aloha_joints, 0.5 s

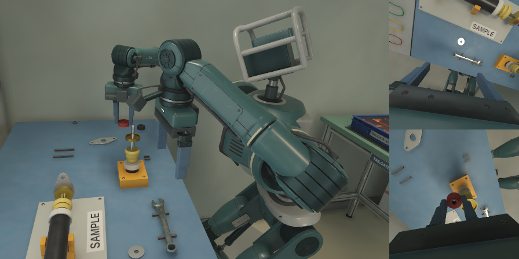R joints 116 23 -95 82 -67 98 -25, 478 -83 196, 0 0 -100, -100 9 0, 34. L joints 142 60 -104 102 -57 114 -119, 359 307 285, 1 -1 -100, 26 -96 1, 110. Torso joints 250. Base. Camera 421 854 603, -17 -89 -41, -98 14 10
[2.483, 1.052, -1.821, 1.778, -1.001, 1.993, -2.079, 1.00, 2.028, 0.397, -1.661, 1.436, -1.168, 1.714, -0.431, 0.31, 0.250, 0.000, 0.000, 0.000]

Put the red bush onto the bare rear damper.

[2.483, 1.051, -1.821, 1.778, -1.001, 1.993, -2.078, 1.00, 2.079, 0.293, -1.624, 1.331, -1.123, 1.781, -0.410, 0.00, 0.250, 0.000, 0.000, 0.000]
